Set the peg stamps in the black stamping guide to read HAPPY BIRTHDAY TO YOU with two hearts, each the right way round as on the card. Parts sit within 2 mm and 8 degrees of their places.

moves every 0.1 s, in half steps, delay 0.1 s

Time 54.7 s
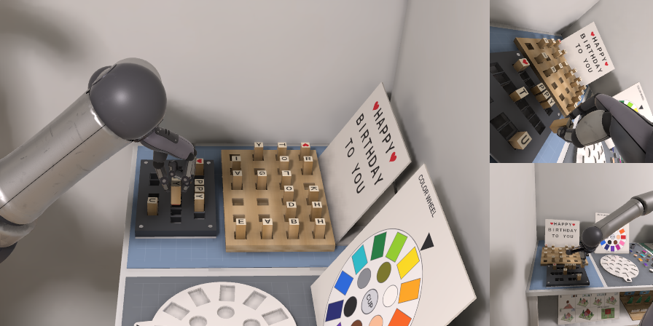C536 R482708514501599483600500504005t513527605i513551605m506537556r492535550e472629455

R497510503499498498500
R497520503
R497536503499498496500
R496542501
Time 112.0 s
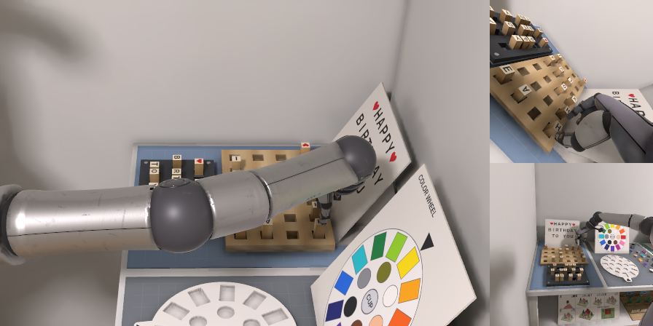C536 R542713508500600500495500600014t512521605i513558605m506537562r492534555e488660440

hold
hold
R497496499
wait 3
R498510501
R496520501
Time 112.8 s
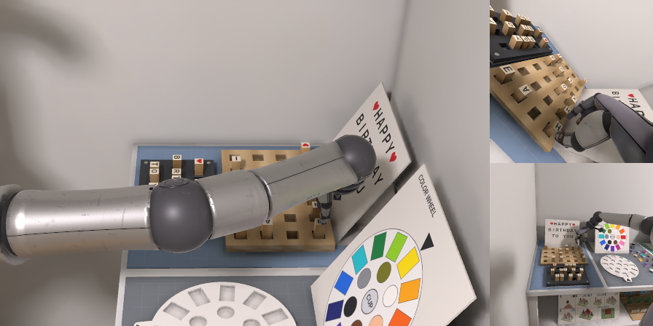C536 R542713507500600500495500600014t512521605i513558605m506537562r492534555e488660440

R496530501
R496532501t500503500i500497500
R498528501t500505499r500500499
R498520501t500504500i500498500r499500500
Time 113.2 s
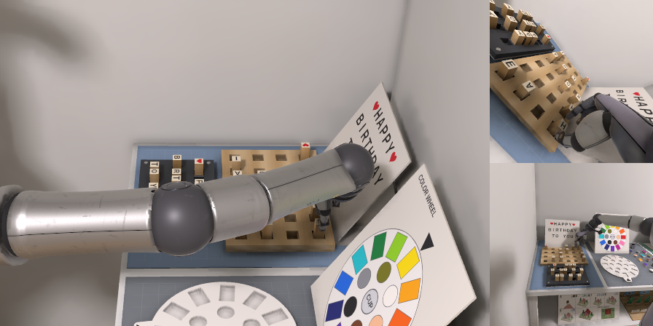C536 R542718507500600500495500600013t513522605i513557605m506537562r492534555e488662440

Rt500505500i500496500r499500500
Ri500496500r500500501
Rt500504500i500496500
Rt500505500i500495500
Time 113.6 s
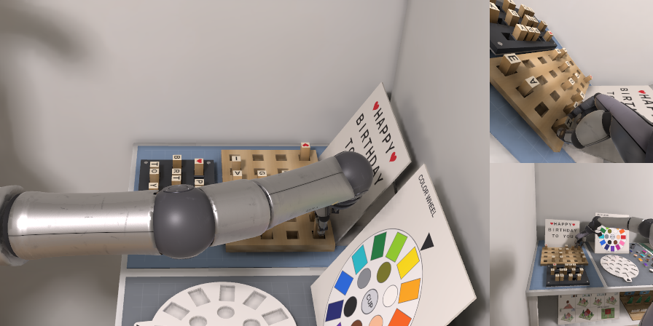C536 R542720507500600500495500600006t513526605i513554605m506537562r491534556e488663440

Rt500503499i500497499r500500499
R498496501t501505498i501495498m500500498r500500498
R498486501m500500497r500500497
R498470501t501508498i501493498
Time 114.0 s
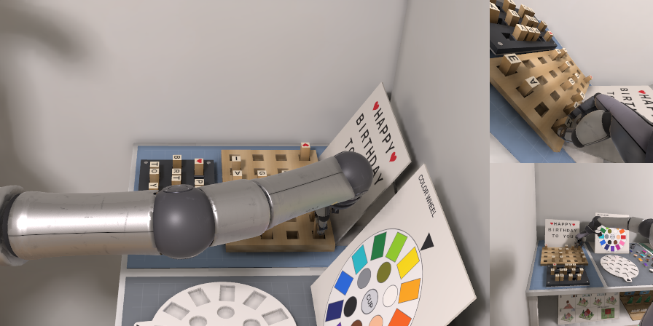C536 R542720507500600500495500600005t513527604i513552605m506537561r492534554e488663440

R497448499m500500497r500500498
R496436501m500500497r500500498
R488436507500494500500
R477448513500484500500
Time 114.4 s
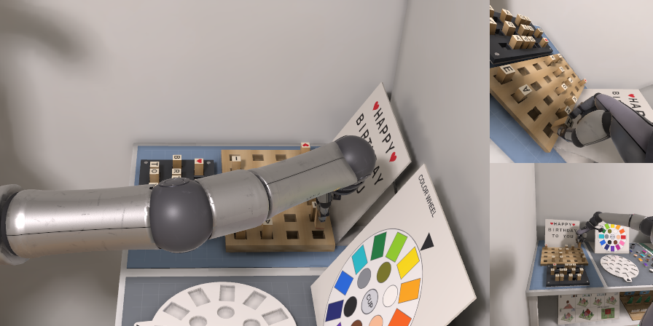C536 R542710508500600500494500600004t513528604i513552605m506537557r492534552e487659440

R460468524500468500500i501493499m500500499r500501498
R444484537500452500500
R425494551500436500500
R412498560500424500500
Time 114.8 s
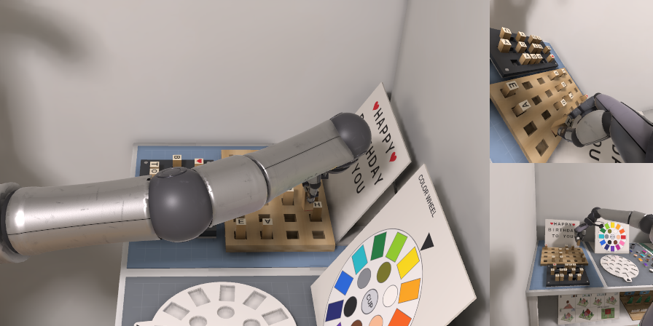C536 R533707513500600500469500595004t513528604i513553606m506537556r492535550e487657444

R402498567500416500500e504508561
R394500570500410500500
R391500573500406500500
R389498574500406500500
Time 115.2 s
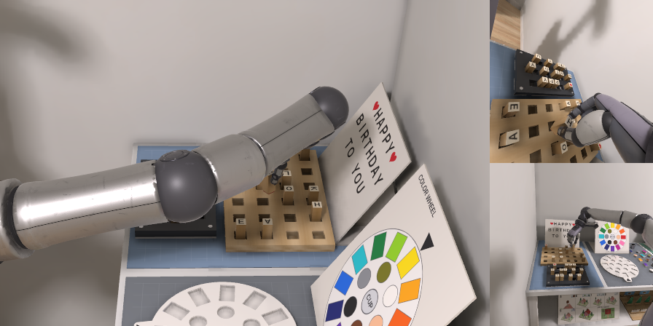C536 R516707525501600500425500567004t513528604i513553606m506537556r492535550e488658456

R392498570500408500500
R397498566500414500500
R409502559500424500500t500506499i501493498
R424504552500436500500
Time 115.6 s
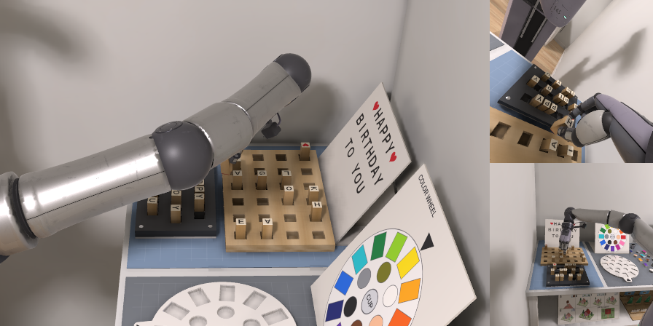C536 R499707537501600501402501520004t513528605i513553606m506537556r492535550e485658472

R442504538498452501500
R459502527498466501500
R475500514500482500500
hold
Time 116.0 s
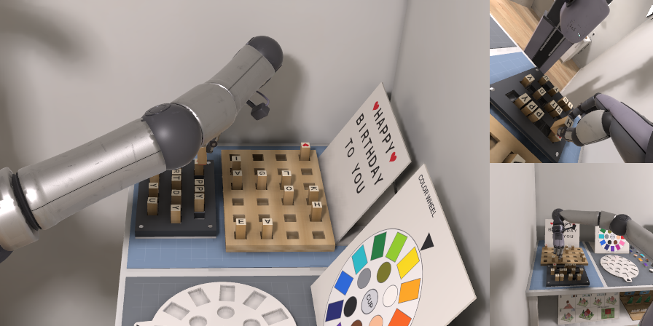C536 R490707542500600500400500496004t513528605i513552606m506537556r492535550e481659481

hold
hold
R500508500500500504500
R501520502498500507500
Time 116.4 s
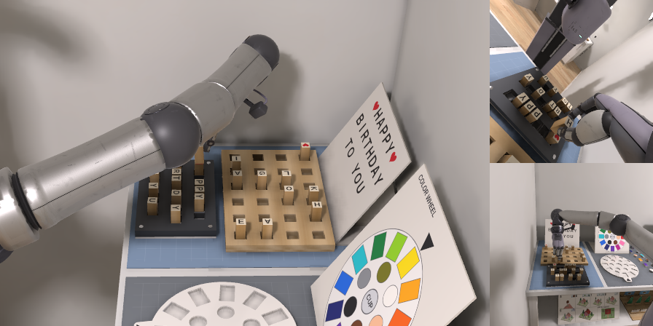C536 R490708543500600501400500495004t513528605i513552606m506537556r492535550e481659481

R501536502498500507500
R498544501498502505500
R498540501
R498530501
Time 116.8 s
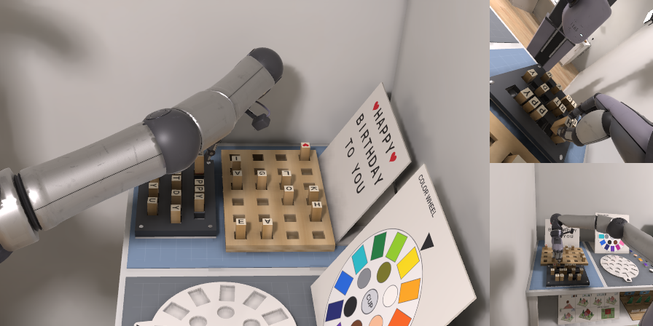C536 R490715543496600499400496496004t513528605i513552606m506537556r492535550e481664483

R498522501
R497518499
R497516499
R497516499
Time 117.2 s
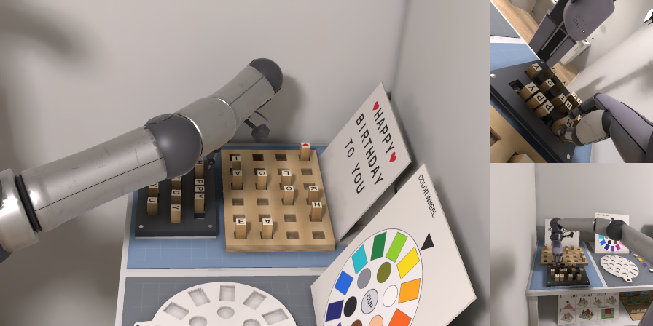C536 R490718543496600499400496496004t513528605i513552606m506537556r492535550e482665483

R498514501
R498510501
R498506501
hold
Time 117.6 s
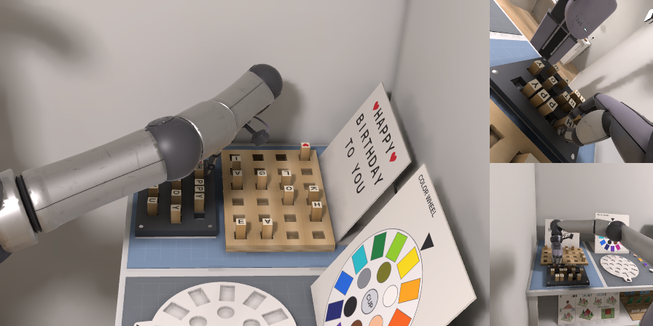C536 R490721543496600499400496496004t513528605i513552606m506537556r492535550e482666483

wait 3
R497498499t500504499i500497499
Rt499500500i500500501
Rt500498500i500502500
R498494501t500497500i500502500
R498482501t501496500i500503499
R498468501t501496500i500504500
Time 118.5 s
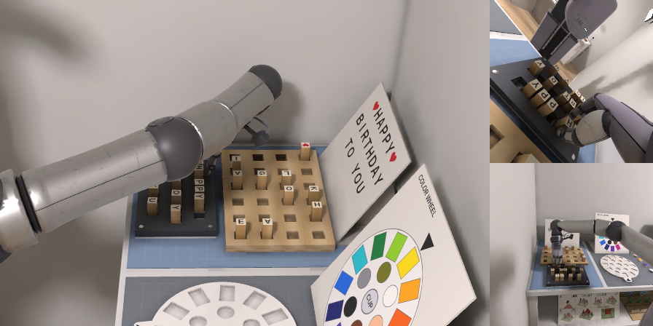C536 R490720543496600499400496496007t512525605i513554606m506537556r492535550e482666483

R497452499t500497500i500501500m500500502r500499502
R499444498500504500500t500497500i500501500r500499504e502482493
R504454499500514500500t500498499i500501499r500499504
R510472498500530500500m499500502r500500504
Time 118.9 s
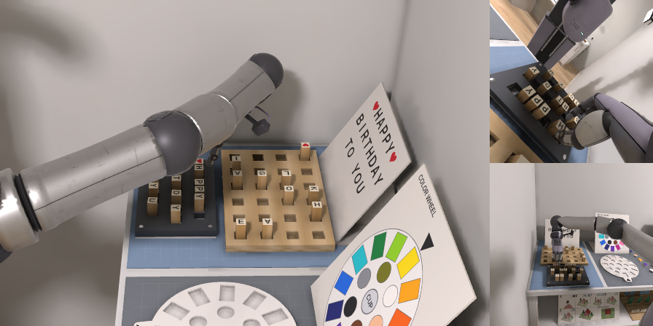C536 R491713543496600500400496497012t513522605i513557606m506537558r492534552e482663482

R516488496499548498500i500501500
R523494493501566497500m500500502
R529496491501582497500m500500502
R532496489501592497500
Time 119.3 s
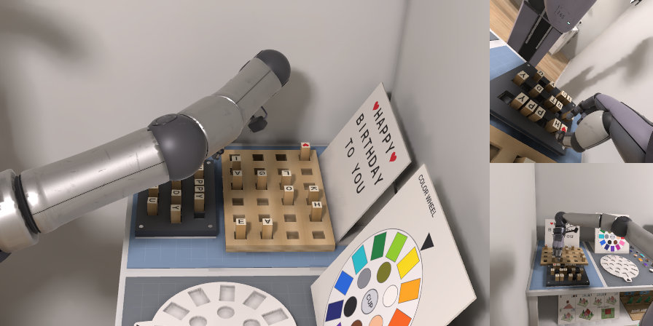C536 R494711542497600501404497527014t513521604i513558606m505537560r492534555e485660472

R535498491499600498500m500500502
R535498491499602498500m500500502
R534498493499602498500e500468423
R534500493499596498500e494468436
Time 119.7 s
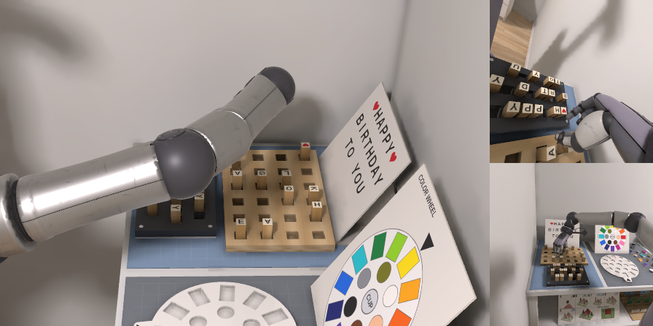C536 R501711540499600501436499577014t513521604i513558606m505536562r492534555e487655457

R530504495500588500500
R526508494500576500500
R519510495500558500500
R512508497500540500500
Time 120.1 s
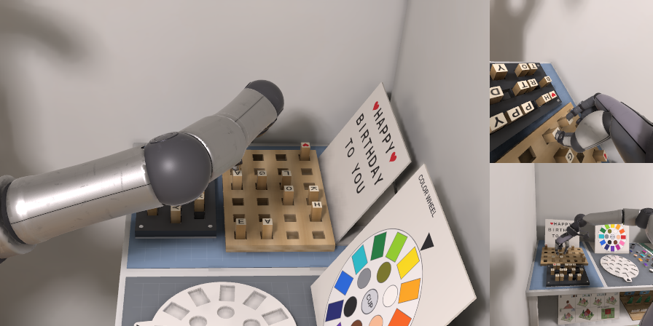C536 R506712539500600500482500598014t513521604i513558606m505536562r492534555e485649450

R506506500500522500500
R502502499
hold
hold
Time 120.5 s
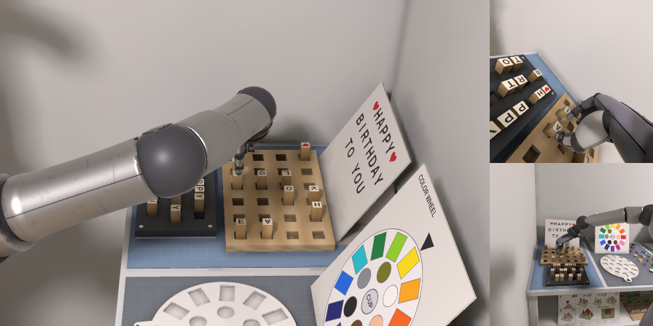C536 R508713539500600501495499600014t513521604i513558606m505536562r492534555e484647450

R496510501
R496522501
R496532501
R498532501t500503501i500497500
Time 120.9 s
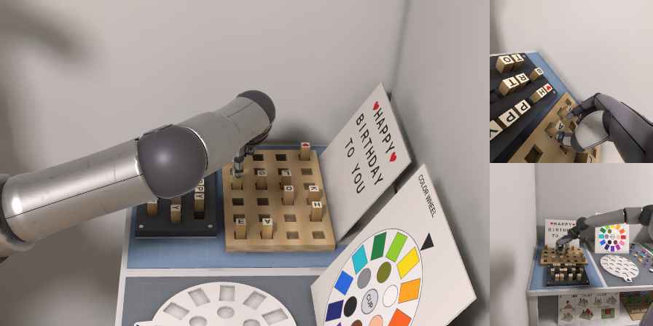C536 R507716539500600501495499600014t513521604i513558606m505536562r492534555e484648451

R498528501t500503500i500495499m500500499
R498520501t500502500i500496500m500501500
Rt500505500i500495500m499500500
Ri500496500m500500501
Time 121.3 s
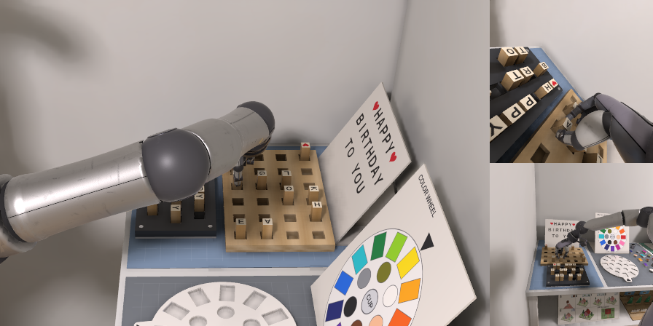C536 R507720539500600500495499600009t513524604i513554605m505537562r492534555e485650451

R497500499i501495500
Rt500501500i500497500
Rt500505498i500495498m500500499r500500499
R498496501t500506498i500494498m500500497r500500497
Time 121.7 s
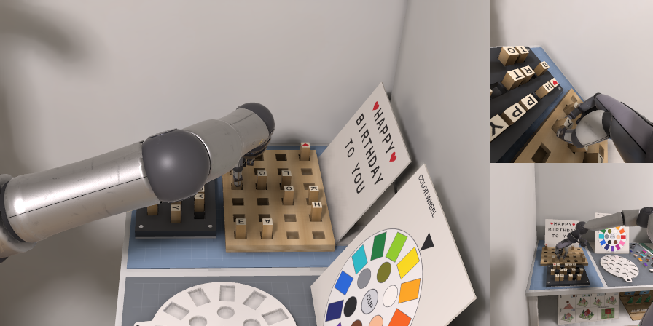C536 R507720539500600501495499600006t513526605i513551606m505537563r492534555e485650451

R498486501t500508498i501493498
R498468501m500500497
R498448501m500500497r500500498
R498436501r500500498
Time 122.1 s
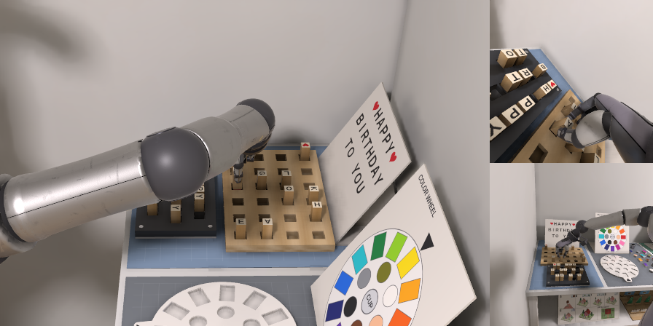C536 R507716539500600501495499600005t512526605i513551606m505537559r492534552e484648451

R496438500499492498500
R491448499499484498500t501507498m500500498r500501498
R485468500500468500500
R480484499498454501500
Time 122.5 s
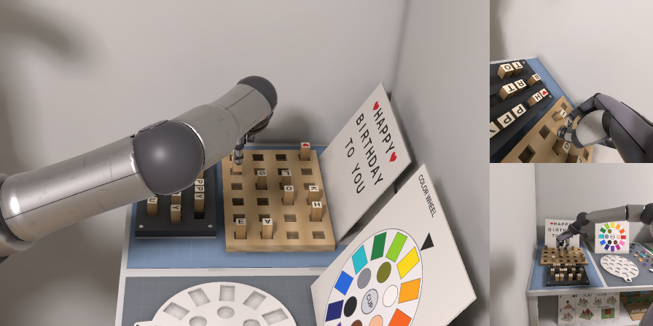C536 R506707539500600500486500599005t513527604i513551606m505537557r492535550e483646450

R474494499500436500500
R470498499500424500500
R465500499500414500500
R465500499500410500500
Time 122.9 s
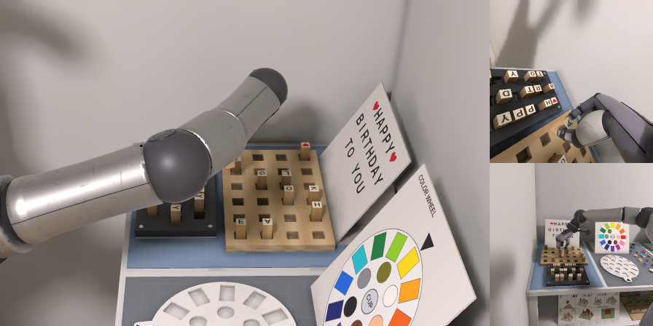C536 R502706538500600500447500585005t513527604i513551606m505537556r492535550e486652454

R463498498500406500500
R461498498501406502500
R463498498501408502500e497526568
R465500499498414501500
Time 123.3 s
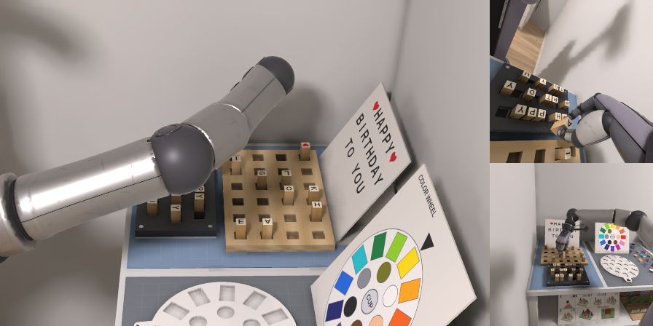C536 R496706538500600501410499543005t513527604i513551606m505537556r492535550e486656465

R470502499500424500500
R471504498500434500500
R478504498500450500500
R484502498498466501500
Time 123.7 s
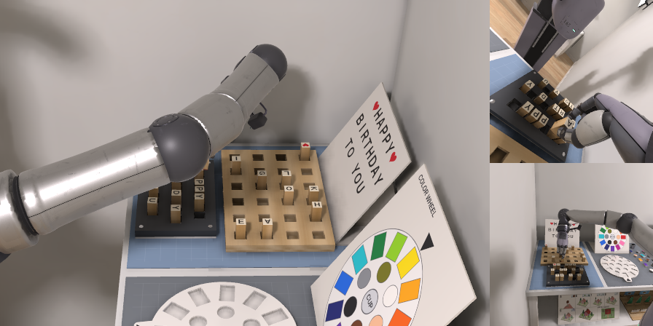C536 R491707537499600501400499503005t513527604i513551606m505537556r492535550e484658473

R491500499497482499500
hold
hold
R498498501500500500500
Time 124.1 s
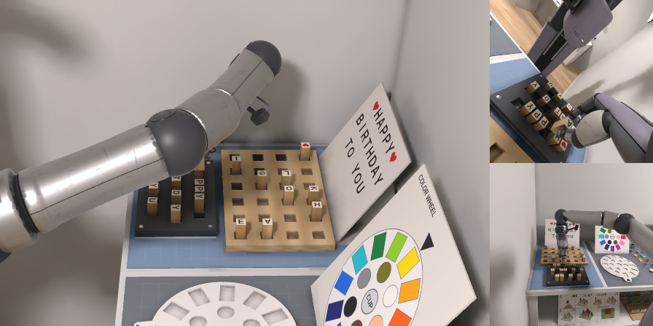C536 R490707537499600500400499495005t513527604i513551606m505537556r492535550e483658475

hold
hold
R496510501501502502500
R496522501
R496538501499502503500
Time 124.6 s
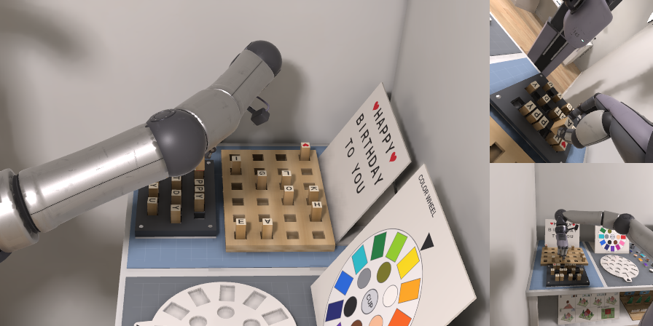C536 R490708538499600500400499496005t513527604i513551606m505537556r492535550e484659476

R498544501499502503500
R498542501
R498532501
R496522500
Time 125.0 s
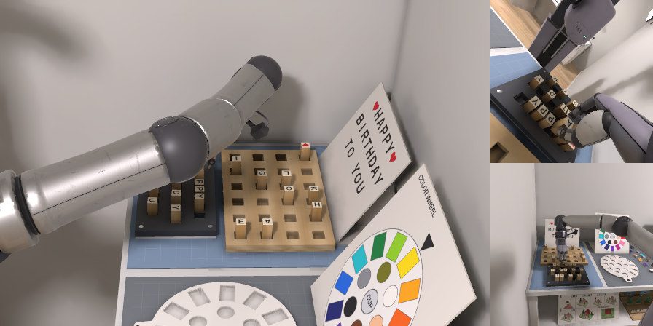C536 R490716538497600499400497497005t513527604i513551606m505537556r492535550e484663476

R496518500
R498514501
R498514501
R498512501
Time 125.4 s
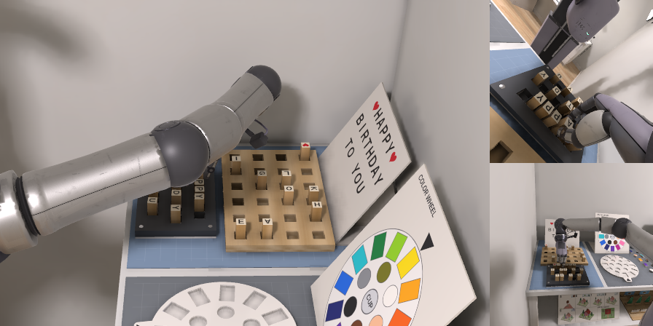C536 R490719538497600500400497497005t513527604i513551606m505537556r492535550e484664476

R497510499
R497506499
hold
R498500501
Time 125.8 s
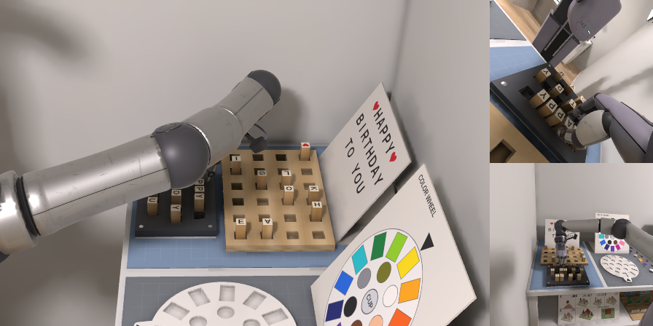C536 R490721538497600500400497497005t513527604i513551606m505537556r492535550e484664476

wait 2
Rt501505499i501495498
R498498501t500502500i500498500
Rt500499500i500501500
R498496501t500498500i500502500
R498484501t500497500i500503500
R498468501t500497500i500503500
R498450501i499503500m500500501r500500501
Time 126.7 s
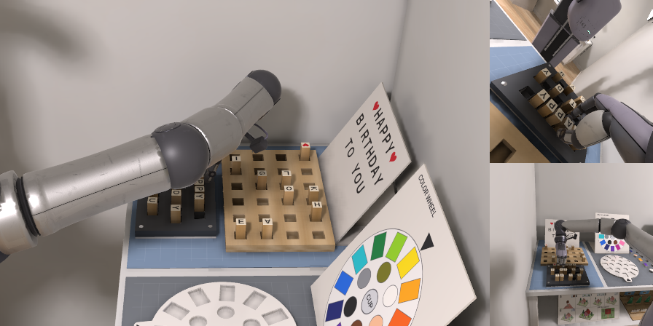C536 R490720538497600500400497497009t513524605i513554606m505537556r492535550e484663476

R500442500500502500500t500498500i499503500m500499503r500499503
R509454505504512500500t500498500i500503500m500500504r500499504
R522472513508524499500m500500504r500499504
R540486521512540497500m500500502r500500503
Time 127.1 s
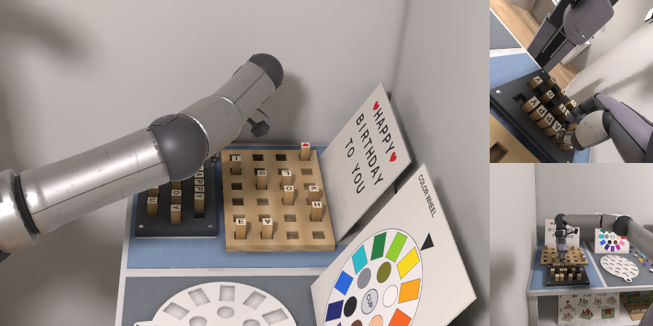C536 R491711538497600501400497500012t512522605i513557606m506536559r492534553e484660475

R556494527516552496500m500500502
R569498533519566495500e512512470
R579500538522576491500r500500501
R586498544525584486500
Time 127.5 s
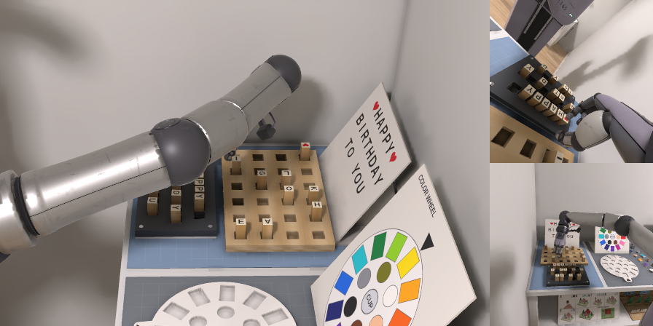C536 R502711544501599511405498532014t512521605i513558606m506536562r492534555e486662471

R589498547523588482500
R590498548522592479500m500500501
R591498550520592475500
R586498550516588474500
